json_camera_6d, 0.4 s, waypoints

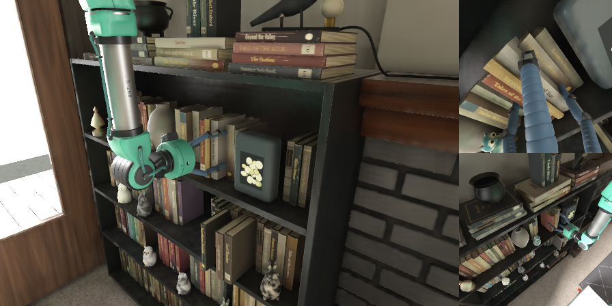R -40 -19 912, 64 -21 74, 76 24 -60, 106. Camera 715, 1 -93 -36
{"arm": {"position": [-0.040, -0.019, 0.912], "rotation": [0.052, -0.949, -0.310, 0.765, 0.238, -0.599], "gripper": 0.106}}

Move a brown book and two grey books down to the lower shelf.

{"arm": {"position": [-0.029, -0.018, 0.903], "rotation": [0.035, -0.943, -0.330, 0.753, 0.241, -0.612], "gripper": 0.097}}
